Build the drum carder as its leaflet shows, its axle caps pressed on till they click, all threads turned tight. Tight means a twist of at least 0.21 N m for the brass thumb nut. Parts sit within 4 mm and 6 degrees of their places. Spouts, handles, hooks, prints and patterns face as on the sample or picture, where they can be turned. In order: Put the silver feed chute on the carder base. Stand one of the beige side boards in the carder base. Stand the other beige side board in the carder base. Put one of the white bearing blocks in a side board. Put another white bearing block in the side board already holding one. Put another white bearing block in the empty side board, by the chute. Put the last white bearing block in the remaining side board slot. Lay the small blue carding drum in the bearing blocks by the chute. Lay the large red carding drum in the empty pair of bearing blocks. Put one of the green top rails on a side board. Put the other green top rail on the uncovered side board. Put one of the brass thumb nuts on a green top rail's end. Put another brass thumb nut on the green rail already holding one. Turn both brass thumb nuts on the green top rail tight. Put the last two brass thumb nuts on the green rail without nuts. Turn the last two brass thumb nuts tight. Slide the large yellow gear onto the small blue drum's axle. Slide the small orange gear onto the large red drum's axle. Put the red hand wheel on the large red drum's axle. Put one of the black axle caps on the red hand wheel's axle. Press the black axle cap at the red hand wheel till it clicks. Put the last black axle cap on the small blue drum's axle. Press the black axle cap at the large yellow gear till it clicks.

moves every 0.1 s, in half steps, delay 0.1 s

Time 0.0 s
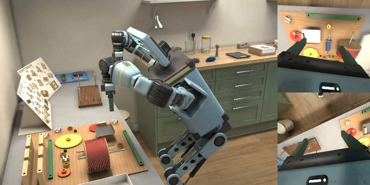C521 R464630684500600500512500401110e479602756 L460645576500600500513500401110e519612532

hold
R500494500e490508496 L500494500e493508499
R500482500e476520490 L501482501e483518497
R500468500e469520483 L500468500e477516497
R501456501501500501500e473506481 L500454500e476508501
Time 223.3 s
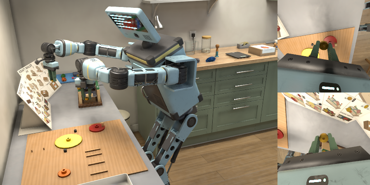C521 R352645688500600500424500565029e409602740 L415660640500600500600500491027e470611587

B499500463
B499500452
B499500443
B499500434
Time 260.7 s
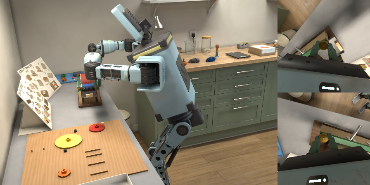C521 R400670798500600500568500426028e477613805 L419670721500600501439501421029e427616644

R500500500500562500500
R500500500500548500500
hold
R500500500500506500500
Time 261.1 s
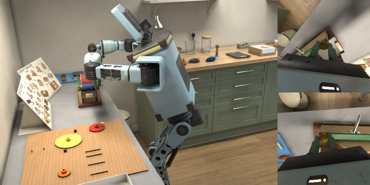C521 R400670798500600500546500411027e477613805 L419670721500600501439501421029e427616644

hold
R500500500500504500513 L500500500500502500512
hold
hold
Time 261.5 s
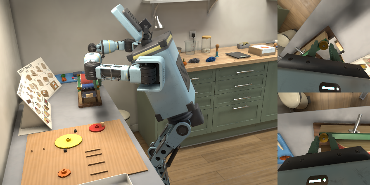C521 R400670798500600500545500411040e477613805 L419670721500600501439501421041e427616644

hold
R500498500 L500496500
R500480500 L500480497500498500500
R500460500499496501495 L499462496501494501495
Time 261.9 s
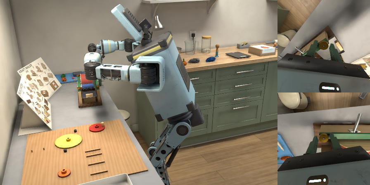C521 R400668798500600500544500410040e478612805 L419669721500600501439501421041e427615644

R499448499499484504500 L492458486504484501500
R499446499500472508500 L485464476506472503500
R497448497500466508500 L480476466508464503500
R497450494500464508500 L478488463511464503500
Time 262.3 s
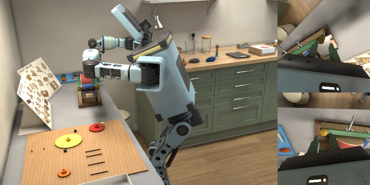C521 R400656798494600499562503422035e479608807 L416661716497600506457504410036e425612638

R494458486501464510500 L476498459510464501500
R492466477501464510500 L475506455510462501500
R489476466503464509500 L473512453510462501500
R488484456503464509500e494486494 L473514453511464500500
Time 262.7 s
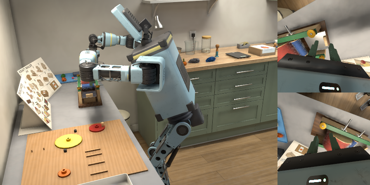C521 R398649793488599498578508438035e480605807 L411662707494599511480510402036e423613625

R485492450504464510500 L472512455511464500500
R485496450503464511500 L473512453511464500500
R485502450504464510500 L475516455511464500500
R485500450504464510500 L472516455513464499500
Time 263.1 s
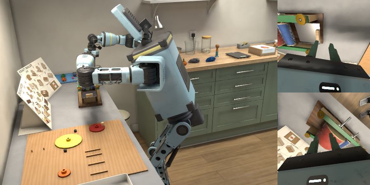C521 R395648781481598497592517465035e479604806 L405665696489598518510520402036e423616612

R485502448504464510500 L472516455511464497500
R486504449506464511500 L473514453513464496500e509510443
R486504449507464510500 L475514455514466497500
R486504449507466510500 L473514453514466497500
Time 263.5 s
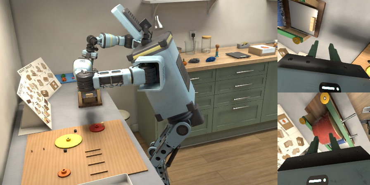C521 R392649771475597495596524488035e477605804 L400668688486596524533527410036e425619600

R483504449508466511500 L475516455513464496500
R485504450508464511500 L472514455514464494500
R486504449508464511500 L473514456514466494500
R485504450508466511500 L473514453514466494500
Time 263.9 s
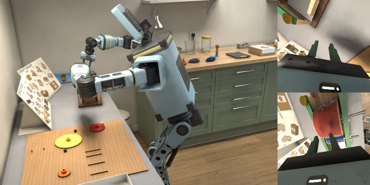C521 R389650759468594493593533519035e474606801 L393671677483594530559535427036e429623589

R486504449510466513500 L475516455516466493500
R486504449511466511500 L473514453516466493500
R486504449511466511500 L473514453516466493500
R485504450511466511500e486492483 L475514455517466492500
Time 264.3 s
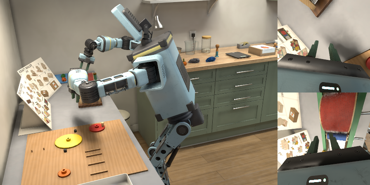C521 R386651749462592492583538541035e470607798 L388674668480591535575538446036e434627579

R485504450513468513500e485492482 L475514455517468492500
R486502449514468511500e482498479 L472514455517468492500
R486504449514468511500 L473516453516468490500
R485504450514468511500 L473514453517468489500
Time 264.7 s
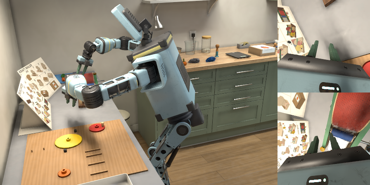C521 R383651738456589491567539563035e466606793 L383677658476588541588537470036e439630571

R486504449515468513500 L475512455517468489500
R486504449515468513500 L475514455517468489500e523502472
R486504449515468513500 L473514456520468489500
R486506452515468513500 L473516453518468487500
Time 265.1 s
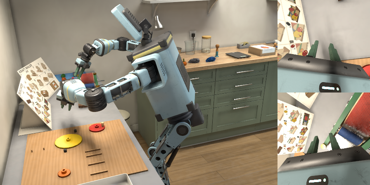C521 R380652726449586490543535583035e463606788 L377681647473584548595530501036e444631565

R486508452518468513500 L473516453518470487500
R485506450518470513500 L473512456518470487500
R485508450518470513500 L473514453520470486500
R488510450518470513500 L473514453520470486500
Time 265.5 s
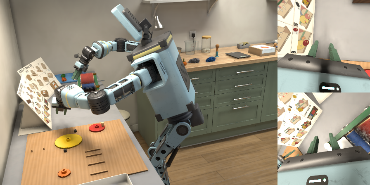C521 R377654715444582489519526595035e459606782 L371684637470580553595519526036e448633562

R488512453518470513500 L473514453520470486500
R486516455518472513500e486500472 L475512455520472486500
R488524462520472514500e487500473 L476514456518474485500
R490528467520472514500 L478512460517476486500
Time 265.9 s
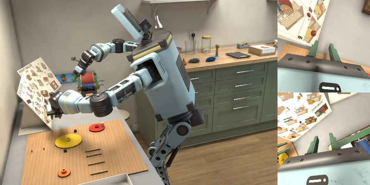C521 R374658706438577488496513599035e455607775 L365686627467575557588503547036e450635559

R493532473521472513500 L486504477510486493500
R496536482520476511500 L497506491
R497520489511484509500
L500500500500498500500
